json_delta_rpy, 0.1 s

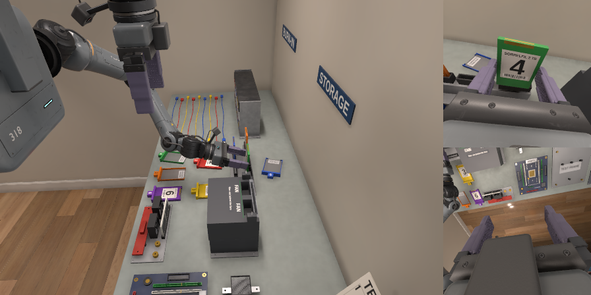R 381 -89 598, 0 0 -100, 0 -100 0, 94. L 579 301 138, 96 -1 -30, -1 -100 -1, 69. Base. Camera 511 -560 806, -1 82 -58, 100 -1 -4

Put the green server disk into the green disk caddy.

{"left": {"position": {"x": -18.6, "y": 12.0, "z": 2.0}, "rotation": {"roll": 1.3, "pitch": 5.5, "yaw": -3.4}, "grip": 0.61}}
